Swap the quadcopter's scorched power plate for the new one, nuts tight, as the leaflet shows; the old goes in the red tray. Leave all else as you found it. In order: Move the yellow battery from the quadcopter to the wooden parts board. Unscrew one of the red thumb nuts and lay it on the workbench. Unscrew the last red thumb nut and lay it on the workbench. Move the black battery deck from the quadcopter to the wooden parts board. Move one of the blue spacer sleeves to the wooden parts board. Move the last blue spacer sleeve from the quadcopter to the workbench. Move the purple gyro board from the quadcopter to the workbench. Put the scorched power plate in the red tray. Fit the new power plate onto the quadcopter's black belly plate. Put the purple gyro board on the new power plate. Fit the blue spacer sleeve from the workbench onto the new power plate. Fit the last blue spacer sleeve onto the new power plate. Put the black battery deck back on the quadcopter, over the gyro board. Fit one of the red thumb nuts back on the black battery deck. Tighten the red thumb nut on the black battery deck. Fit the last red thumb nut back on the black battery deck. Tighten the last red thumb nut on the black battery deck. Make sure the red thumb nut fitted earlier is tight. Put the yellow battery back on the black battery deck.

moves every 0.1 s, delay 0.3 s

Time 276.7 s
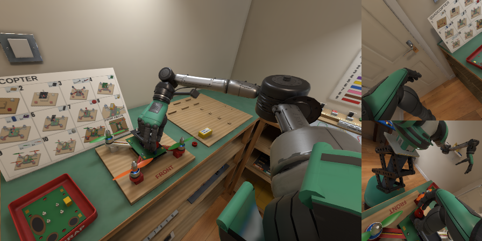C532 R487581349497600492465492407030t515524624i524569625m507569625r490541566l479539560e563528335 L384553243500600500571500429096t515512623i521394624m504394625r487393622l472396602e400547151 E454526

Ri500496500m500495500
Rt500504500i500495500m500495500
Rt500504500i500501500m500495500
Rt501504499i500497499m500498499r500500499
Rt501512496i499493498m499495497r500500497l500501498
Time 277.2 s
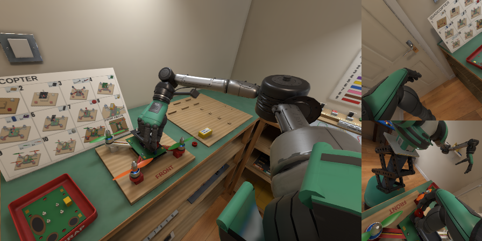C532 R487581349497600492465492407021t515528624i524564625m507564625r490541566l479539560e563528335 L384553243500600500571500429096t515512623i521394624m504394625r487393622l472396602e400547151 E454526

Rt502516494i499491497m499493496l501500497
R500500500500502500500t501513496i499493498m500494497r500500497l501500497
R500500500500508500500t501514496i498491498m500494498r500500497l501501497e508499498
R501499500501516500500r500500497l501500497
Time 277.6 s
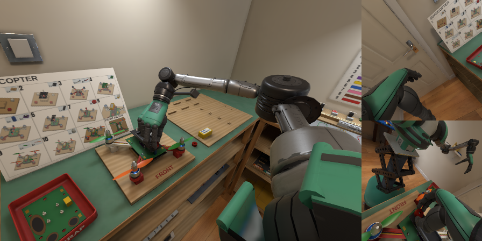C532 R487581349497600492465492407017t515530624i524563625m506562625r490541565l479539559e563528335 L384553243500600500571500429096t515512623i521394624m504394625r487393622l472396602e400547151 E454526

R501499500501526500500t502514496r500500497l500500498
R501500500500536500500i499491497m500493497r500500497l500500498
R501500500500545500500t503515496l500500498
R502500499501551500500t503517495i498490497m500492497r500501497l500501498
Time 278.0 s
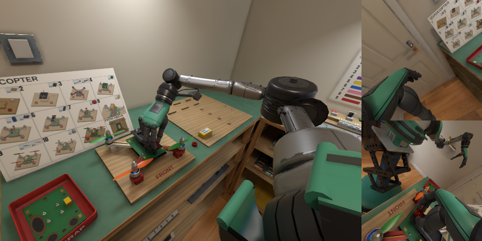C532 R487582350496600493450492414016t514531624i524563626m506562625r490541561l479539555e567529334 L384554243500600500571500429096t515512623i521394624m504394625r487393622l472396602e400547151 E454526

R502500499501553500500t503519494i498489497
R501500499501553501500i498489496m499491496l500501499
R501500499501550501500t504519494m499491496r499501499l500501499e523519476
R501500499500548500500
